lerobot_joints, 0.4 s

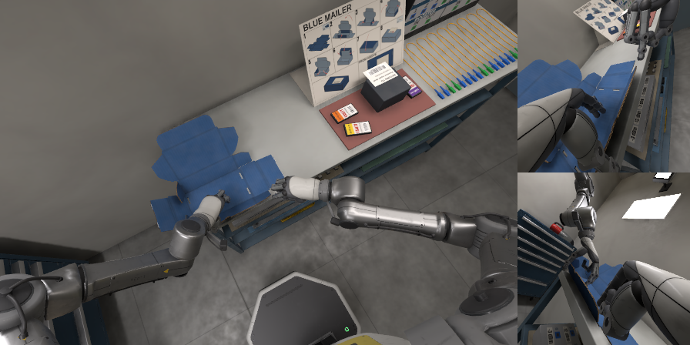R joints 3 48 -44 118 47 -9 -12, 497 -131 939, 37 49 -78, 48 62 62, 0, tips 23 49 88, 18 55 135, 6 47 84, -10 43 73. L joints 74 43 -120 110 1 -37 100, 536 58 911, 0 1 -100, -76 65 0, 89, tips 10 2 134, 25 -103 136, 7 -103 135, -11 -44 72. Torso joints 889. Base. Camera 279 -17 1786, 35 -11 -93, -46 -88 -7
{"right_j1.pos": 2.8, "right_j2.pos": 47.9, "right_j3.pos": -43.8, "right_j4.pos": 118.4, "right_j5.pos": 47.0, "right_j6.pos": -8.9, "right_j7.pos": -12.5, "right_grip.pos": 0, "right_thumb_x.pos": 22.7, "right_thumb_y.pos": 49.4, "right_thumb_z.pos": 87.7, "right_index_x.pos": 18.3, "right_index_y.pos": 54.6, "right_index_z.pos": 135.4, "right_middle_x.pos": 6.5, "right_middle_y.pos": 47.3, "right_middle_z.pos": 84.4, "right_ring_x.pos": -10.4, "right_ring_y.pos": 43.3, "right_ring_z.pos": 72.8, "left_j1.pos": 73.5, "left_j2.pos": 43.1, "left_j3.pos": -120.1, "left_j4.pos": 109.6, "left_j5.pos": 1.4, "left_j6.pos": -36.9, "left_j7.pos": 100.4, "left_grip.pos": 86, "left_thumb_x.pos": 10.0, "left_thumb_y.pos": 1.8, "left_thumb_z.pos": 133.6, "left_index_x.pos": 25.2, "left_index_y.pos": -103.3, "left_index_z.pos": 135.5, "left_middle_x.pos": 6.8, "left_middle_y.pos": -103.3, "left_middle_z.pos": 135.3, "left_ring_x.pos": -10.5, "left_ring_y.pos": -43.6, "left_ring_z.pos": 71.6, "t1.pos": 889.4, "forward.pos": 0.0, "left.pos": 0.0, "turn_left.pos": 0.0}

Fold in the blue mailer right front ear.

{"right_j1.pos": 4.8, "right_j2.pos": 44.1, "right_j3.pos": -46.5, "right_j4.pos": 113.3, "right_j5.pos": 46.5, "right_j6.pos": -7.4, "right_j7.pos": -14.0, "right_grip.pos": 0, "right_thumb_x.pos": 22.7, "right_thumb_y.pos": 47.3, "right_thumb_z.pos": 86.7, "right_index_x.pos": 18.3, "right_index_y.pos": 51.6, "right_index_z.pos": 134.4, "right_middle_x.pos": 6.4, "right_middle_y.pos": 46.6, "right_middle_z.pos": 80.7, "right_ring_x.pos": -10.7, "right_ring_y.pos": 43.0, "right_ring_z.pos": 71.4, "left_j1.pos": 70.9, "left_j2.pos": 42.3, "left_j3.pos": -119.2, "left_j4.pos": 107.0, "left_j5.pos": 0.4, "left_j6.pos": -36.2, "left_j7.pos": 100.4, "left_grip.pos": 86, "left_thumb_x.pos": 10.4, "left_thumb_y.pos": 1.7, "left_thumb_z.pos": 133.5, "left_index_x.pos": 25.2, "left_index_y.pos": -103.3, "left_index_z.pos": 135.5, "left_middle_x.pos": 7.1, "left_middle_y.pos": -103.3, "left_middle_z.pos": 135.2, "left_ring_x.pos": -10.5, "left_ring_y.pos": -43.6, "left_ring_z.pos": 70.8, "t1.pos": 889.5, "forward.pos": 0.1, "left.pos": 0.1, "turn_left.pos": 0.0}
